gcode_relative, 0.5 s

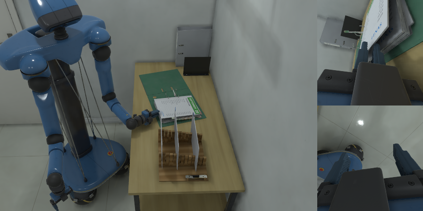R 459 -443 713, 0 0 -100, 0 -100 0, 94. L 431 362 832, 12 98 -14, 14 -16 -98, 13. Base. Camera 1364 -660 2155, -50 55 -67, 74 67 1

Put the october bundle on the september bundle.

T2 G91 G1 X1.4 Y-28.3 Z45.6 A-14.1 B-1.9 C-9.8 S13.0
